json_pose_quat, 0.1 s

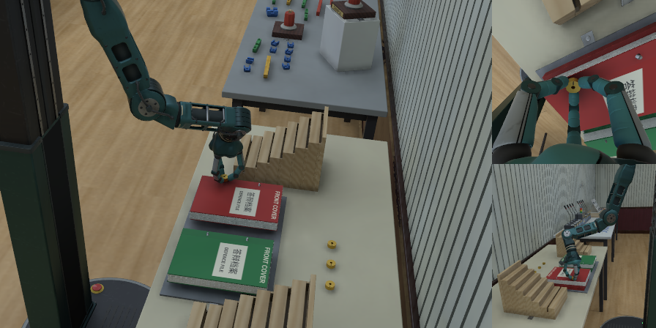R 363 205 819, 0 -1 -100, 58 -81 1, 18, tips 0 -19 152, 14 8 151, -15 9 151. Base. Camera 603 -1264 1900, -10 82 -57, 99 16 6
{"arm": {"position": [0.363, 0.205, 0.819], "rotation": [0.004, 0.952, 0.306, -0.002], "gripper": 0.018, "thumb": [0.000, -0.019, 0.152], "index": [0.014, 0.008, 0.151], "middle": [-0.015, 0.009, 0.151]}, "base": [0.000, 0.000, 0.000]}

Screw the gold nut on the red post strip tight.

{"arm": {"rotation": [0.000, 0.999, 0.045, -0.001], "gripper": 0.003, "thumb": [0.000, -0.008, 0.147], "index": [0.005, 0.002, 0.145], "middle": [-0.004, 0.001, 0.145]}}
